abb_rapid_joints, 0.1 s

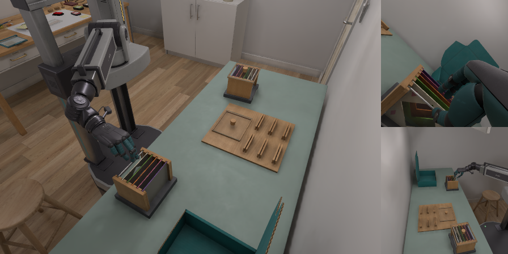R joints 56 87 35 61 -55 -83, 525 -431 147, 46 -11 -88, 89 4 46, 27, tips 15 28 122, 23 71 124, 6 68 123, -8 29 71, -18 29 71. Torso joints 624. Base. Camera 946 -758 747, -37 63 -69, 87 50 0
MoveAbsJ [56.4,86.5,35.1,61.4,-54.9,-83.0], vmax, fine, tool0;
g_MoveTo 26.5;
Set_thumb [15.5,28.2,121.8];
Set_index [23.3,71.3,123.8];
Set_middle [6.5,68.1,122.8];
Set_ring [-7.8,28.6,71.0];
Set_little [-18.4,29.3,70.7];
Set_torso [624.4];
Set_base [0.0,0.0,0.0];

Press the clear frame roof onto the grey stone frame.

MoveAbsJ [51.5,88.3,28.1,58.6,-51.8,-77.6], vmax, fine, tool0;
g_MoveTo 39.1;
Set_thumb [15.5,21.1,122.4];
Set_index [23.8,76.8,122.8];
Set_middle [6.5,74.0,122.9];
Set_ring [-8.5,29.7,73.5];
Set_little [-17.5,30.9,71.0];
Set_base [0.2,0.0,0.0];
